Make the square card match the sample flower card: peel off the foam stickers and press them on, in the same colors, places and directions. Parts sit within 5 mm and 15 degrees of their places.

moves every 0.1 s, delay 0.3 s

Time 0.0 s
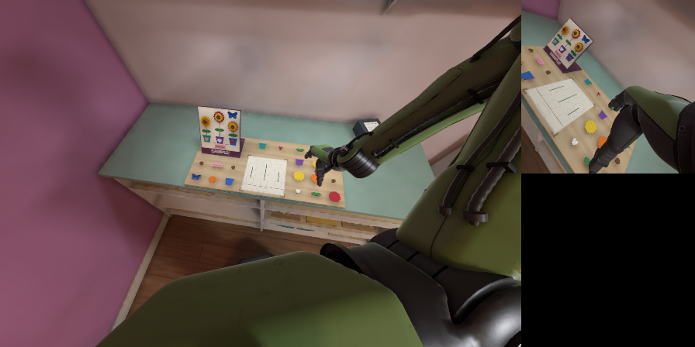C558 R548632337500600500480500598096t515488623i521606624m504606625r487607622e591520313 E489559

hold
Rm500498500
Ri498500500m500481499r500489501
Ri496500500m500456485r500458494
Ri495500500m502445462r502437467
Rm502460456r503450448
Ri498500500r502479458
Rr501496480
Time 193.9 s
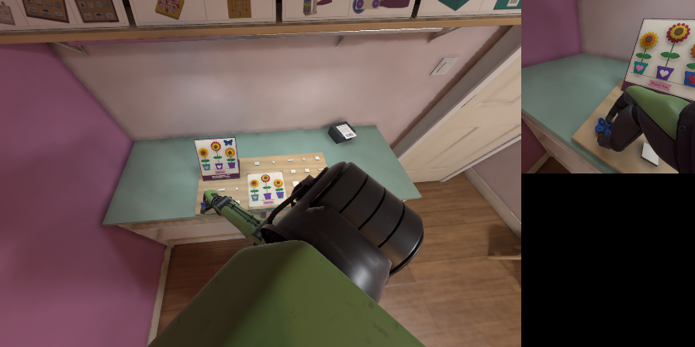C557 R429711340452587488471497596015t517526624i516567625m507544566r490541558e509633282 E454557

R500493499501500501500i500495499m500501501r500501500
R500490499501500502500t501504499r500500501
R500489499502500502500t501507499i501494499m500500502
R500493500
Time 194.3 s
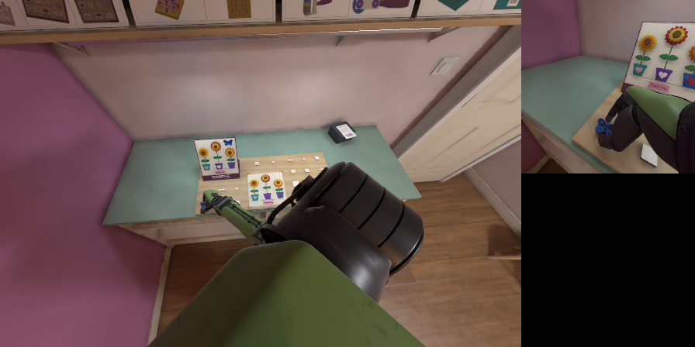C557 R429709340451587489471496596016t515525624i516568625m507544563r490542556e509633281 E454557

R500498500
hold
hold
R507498503501500500500t501504499i500495498r500500501
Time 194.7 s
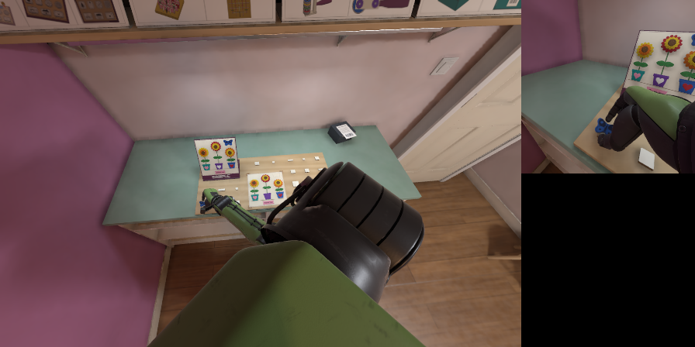C557 R429706340450586491471493595016t516525624i516568626m507545565r490542557e511634279 E454557

R515496507503501499500i500495499m500499502r500499502
R523496511504500498500r500499502
R530496514505500497500
R539497518506500495500m500500501r500500501
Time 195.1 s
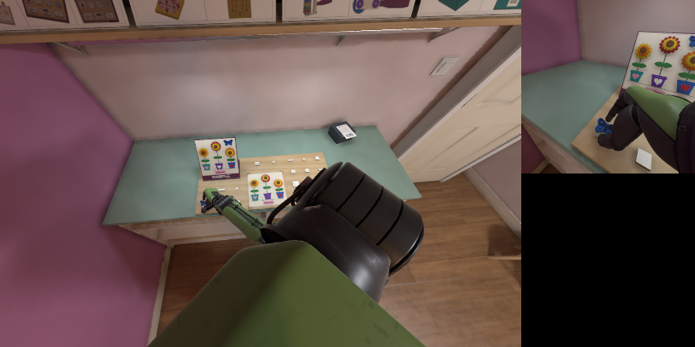C557 R432705341450586492471492595016t516525624i515568625m507545565r490542558e513634279 E454557

R545498521506500493500
R547499523506499492500
R548499524506499491500
R548499525505499490500
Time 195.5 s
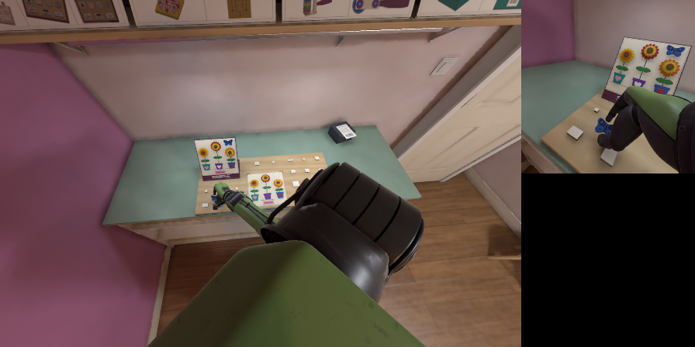C557 R446704348455589499470486595016t516525624i515568626m507544567r490541560e523635279 E454557

R548499525505499489500
R548499524504499488500t500503500m500500501r500500501
R548499524504499488500
R548499525504499488500i500496499
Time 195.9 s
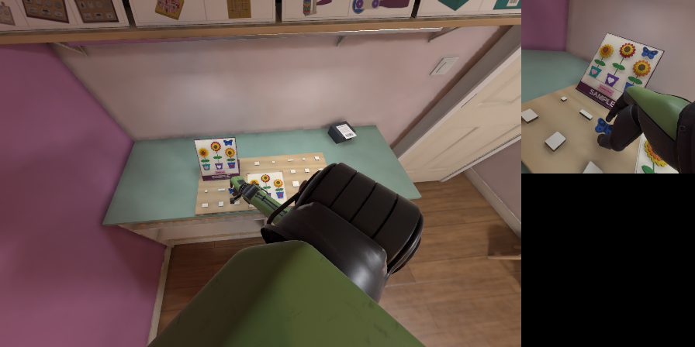C557 R467703359468595506467483593016t516525624i515568626m507544568r490541560e536634284 E454557

R548500525503500487500t500504499
R548500525502501487500
R548500525502501487500
R547500525501502487500
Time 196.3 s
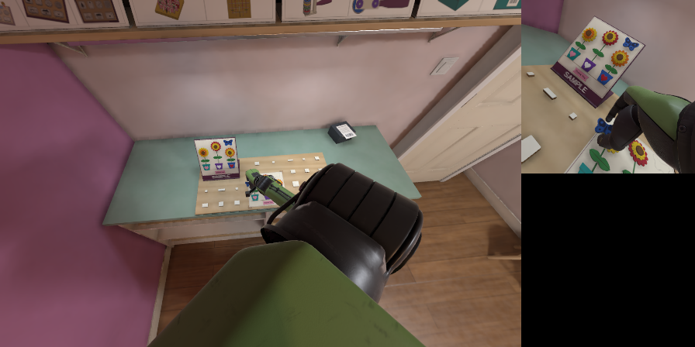C557 R488703369485598512463484591017t516524625i515568625m507544568r490541561e548631290 E454557

R545501524500504488500
R537504521499505490500
R529507516498505492500
R520509511498505495500
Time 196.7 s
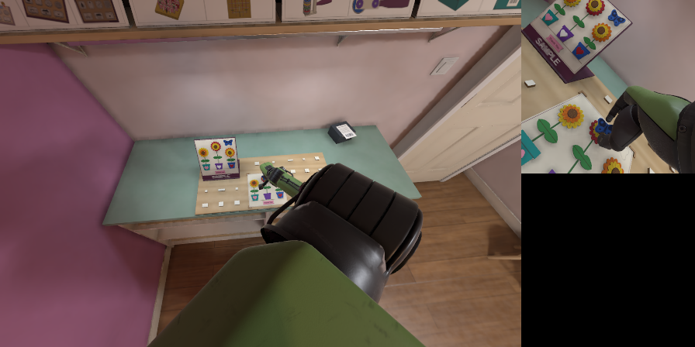C557 R510704380505599514462489592016t516525624i515568625m507544568r490541561e556626297 E454557

R512509507498504497500
R506508503
R502505501499501499500
R501502500
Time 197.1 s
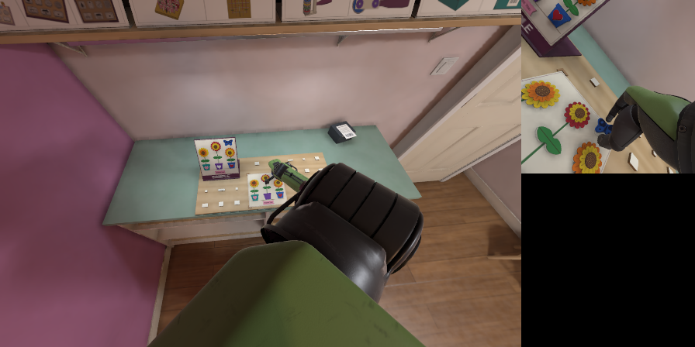C557 R521707385515598510468495595016t516525624i515568625m507544568r490541561e556624303 E454557

hold
hold
hold
R501501501t500503500i501497500
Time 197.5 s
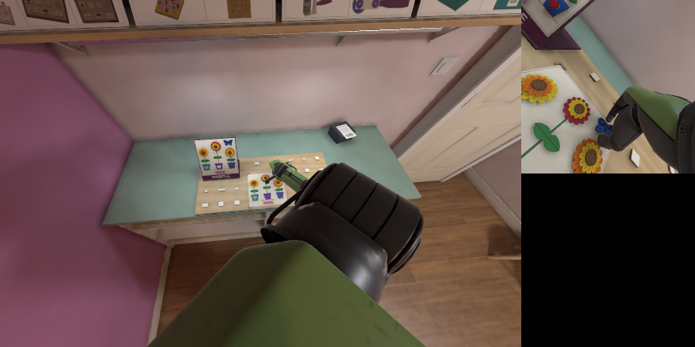C557 R523709386517598508470497595016t516525624i515568625m507544568r490541561e553624304 E454557

R501502501500501501500t500501500i500499500
Rt500499500i500501500
R500500500500500500500t500498500i500502500
R501494497501499500500t500496500i500503500
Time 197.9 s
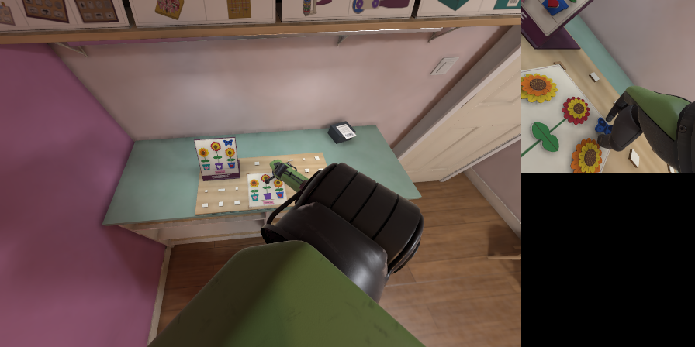C557 R523710386517598509470497595017t516525625i515568626m507544568r490541561e553624304 E454557

R501489495501498500500t500496500i500504500
R501492496m500500502r500499502
Rm500500504r500499503
Rm500500504r500499504
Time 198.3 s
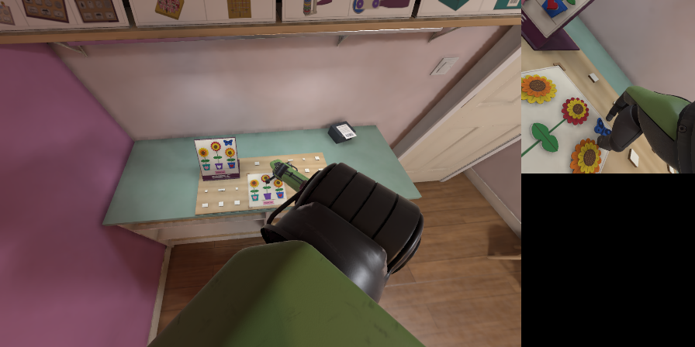C557 R523708386516598509470496595021t516522625i515571626m507544568r490541561e554624304 E454557

Rm500500503
R500500499499500499500t499500500r500500502
R502502496496500493500m500500501
R503503494493501488500
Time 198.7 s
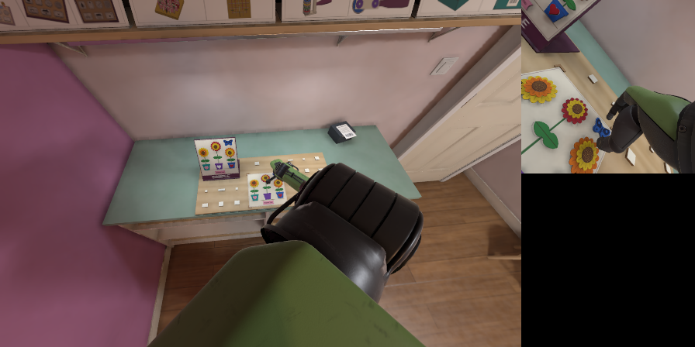C557 R523707385516598510469496595024t516520624i515574626m507543572r490540564e557623303 E454557

R503503492490501486500
R502502491490500486500
R501506495493500492500
R500510498496501497500
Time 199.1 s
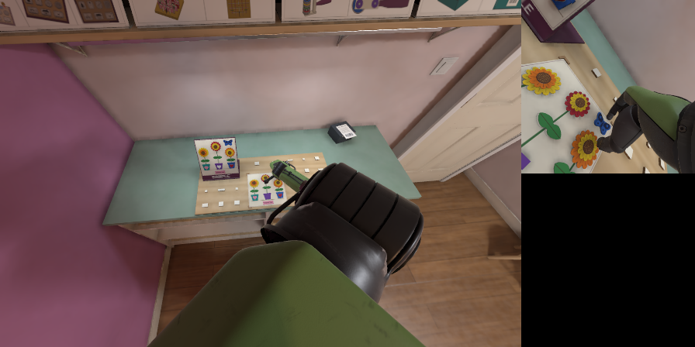C557 R524708383528596502470506595024t515520624i515574626m507543573r490540566e554624304 E454557

R500508499
R501507497499500500500m499500501
Ri501503501
hold
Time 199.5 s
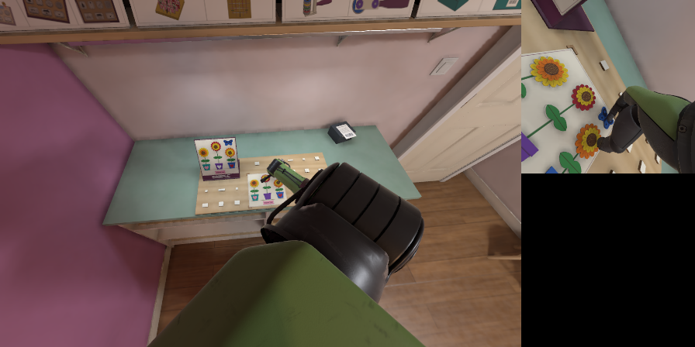C557 R525709382537593494471517594023t515520624i514572625m507543573r490540566e549625306 E454557

R501505498
R501498497499500499500i501504501
R502491496501498499500
R507488491504493500500
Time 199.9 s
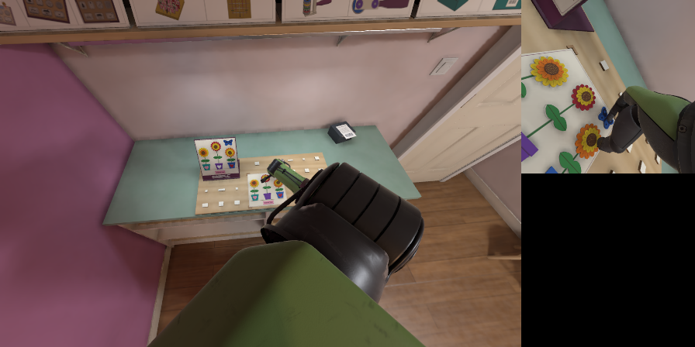C557 R525709382537593495471517594023t515520624i514572625m506543574r490540566e549625306 E454557

R512490483506487501500i500499500
R517493477507483502500
R519495476506482503500
R520498475505482503500
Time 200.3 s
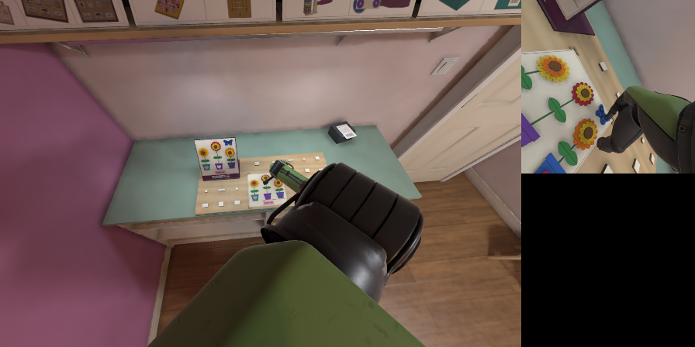C557 R528705378538593501464514592025t515520624i515575626m506543574r490540566e555624302 E454557

R520500474503482504500
R522500472502483504500
R525501470501483504500
R526503470500484505500
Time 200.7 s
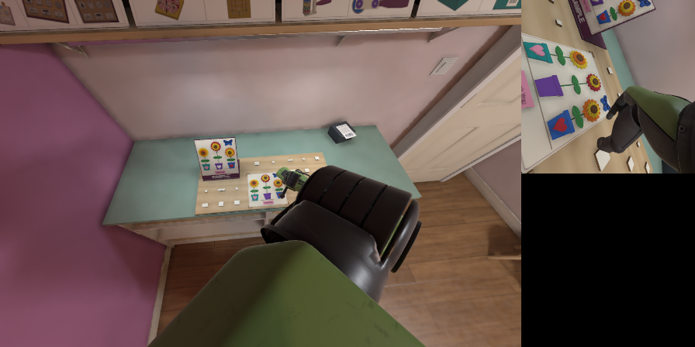C557 R536704369531593518441504580024t515520624i516575626m506543574r490540566e573618294 E454557

R526506471499486505500
R521508477499491505500
R515508484499496504500
R507505491
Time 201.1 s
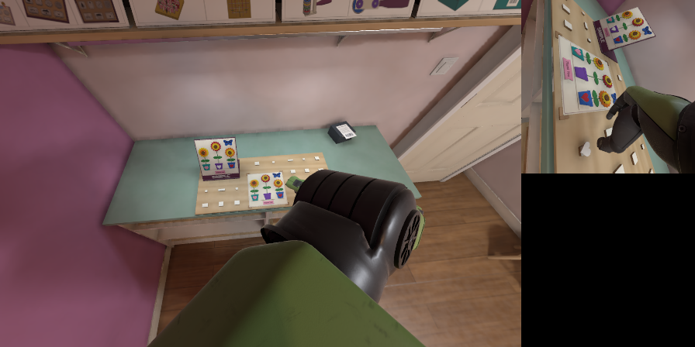C557 R546704357519595526423499563024t515520624i516575626m506543574r490540566e586608290 E454557

hold
hold
R500500500
R500501500t500504500i499494499
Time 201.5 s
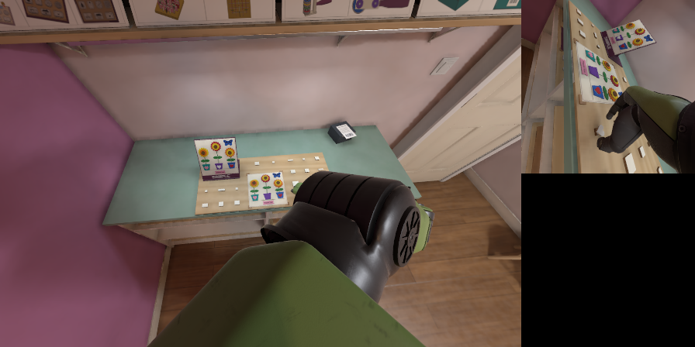C557 R551707351513596526419495558024t515520624i516575626m506543574r490540566e589606287 E454557

R500508500500502500500t500512500i500486500
R500513500500503500500t500512500i500487500
R499510499t500503499i500497499
R499503500500501499500t501506499i501494498m500500497r500500498
R500501500r500500497
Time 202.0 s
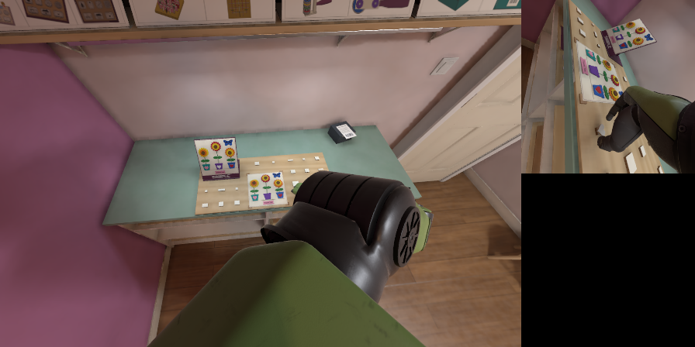C557 R551709352514596526420496560017t515524625i515569626m506543574r490540566e588607286 E454557

Rm501500497r500500497
Ri500496499m501500497r500500497
Rm500500497r500500497
Rm500500497r500501498
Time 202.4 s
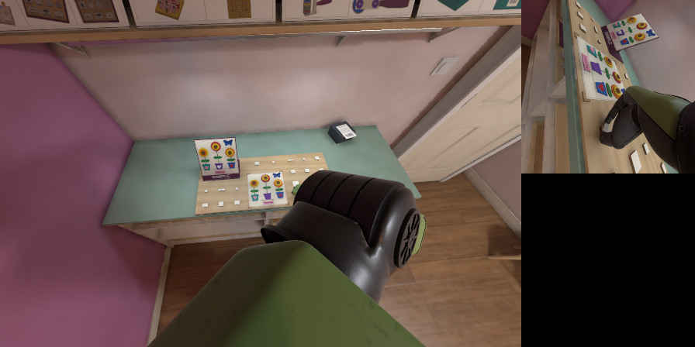C557 R551711352515595526421496561009t514530624i516563625m506544572r490540564e586609285 E454557

Rm500500497r500501498
R500500500
hold
R500499500500499501500
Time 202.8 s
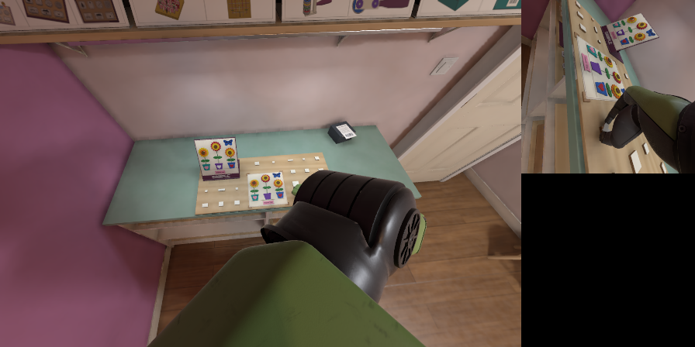C557 R551711352515595526421496561008t514530625i515563625m507544568r490541560e587609285 E454557

R500498500
R500498500
R499498500
R499498500t500503499
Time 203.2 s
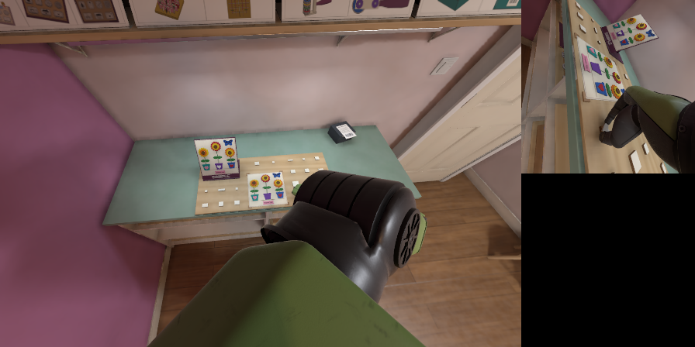C557 R551711351515596526421496561008t515530625i515561625m507544567r490541559e587609285 E454557

R500497500500499500500m500500501r500500501
R500495500
R500493500500498500500
R500490500500498500500
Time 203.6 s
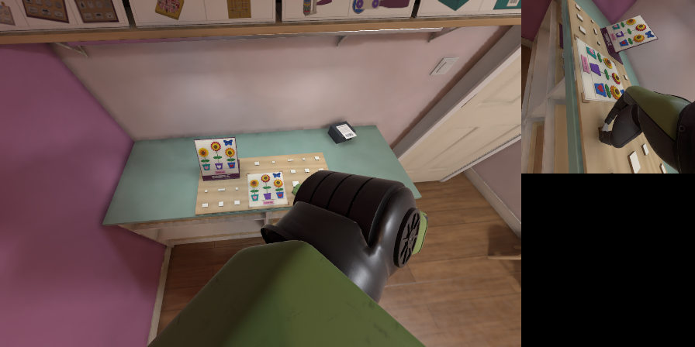C557 R551710351514596526421496561008t515530624i515562625m507544567r490541559e587608285 E454557

R500489500499497501500
R500493500
hold
hold
